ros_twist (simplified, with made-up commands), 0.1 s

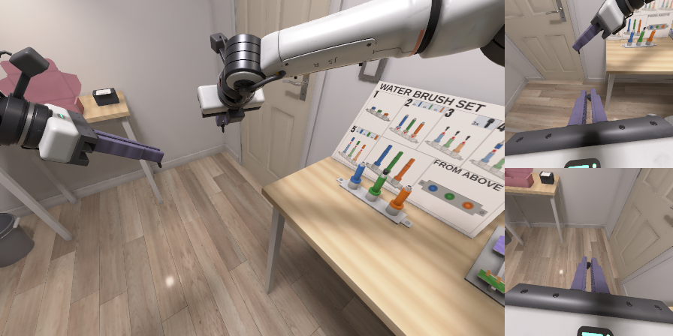R 654 -37 1054, 75 14 -64, 18 -98 0, 10. L 528 122 1044, 41 -65 -64, -84 -54 0, 11. Base. Head -12 38. Camera 155 -18 1269, 77 -16 -62, -21 -98 0

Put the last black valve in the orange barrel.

right_twist: {linear: {x: 0.000, y: 0.000, z: 0.000}, angular: {x: 0.00, y: 0.00, z: 0.00}}
right_gripper: {position: 0.000}
left_twist: {linear: {x: 0.000, y: 0.000, z: 0.000}, angular: {x: 0.00, y: 0.00, z: 0.00}}
left_gripper: {position: 0.000}
cmd_vel: {linear: {x: 0.061, y: -0.002}, angular: {z: -0.63}}
head: {pan: 0.00, tilt: 0.00}
